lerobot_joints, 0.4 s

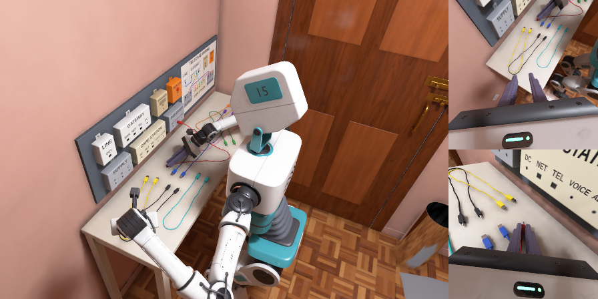R joints 63 50 -75 118 -129 44 27, 523 -52 22, 53 58 -62, 73 -68 -1, 12. L joints 99 106 -64 110 -56 96 -34, 328 419 231, 38 -45 -81, -76 -65 0, 31. Torso joints 247. Base. Camera -147 877 1117, 29 -70 -66, -90 -43 6
{"right_j1.pos": 62.6, "right_j2.pos": 49.7, "right_j3.pos": -75.1, "right_j4.pos": 117.8, "right_j5.pos": -129.0, "right_j6.pos": 43.8, "right_j7.pos": 27.3, "right_grip.pos": 9, "left_j1.pos": 99.3, "left_j2.pos": 105.6, "left_j3.pos": -63.7, "left_j4.pos": 109.7, "left_j5.pos": -55.5, "left_j6.pos": 95.5, "left_j7.pos": -34.4, "left_grip.pos": 24, "t1.pos": 247.1, "forward.pos": 0.0, "left.pos": 0.0, "turn_left.pos": 0.0}

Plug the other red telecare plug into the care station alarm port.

{"right_j1.pos": 65.7, "right_j2.pos": 50.3, "right_j3.pos": -71.7, "right_j4.pos": 121.7, "right_j5.pos": -128.3, "right_j6.pos": 50.7, "right_j7.pos": 32.6, "right_grip.pos": 0, "left_j1.pos": 99.3, "left_j2.pos": 105.6, "left_j3.pos": -63.7, "left_j4.pos": 109.7, "left_j5.pos": -55.5, "left_j6.pos": 95.5, "left_j7.pos": -34.4, "left_grip.pos": 24, "t1.pos": 247.1, "forward.pos": 0.1, "left.pos": 0.0, "turn_left.pos": 0.0}
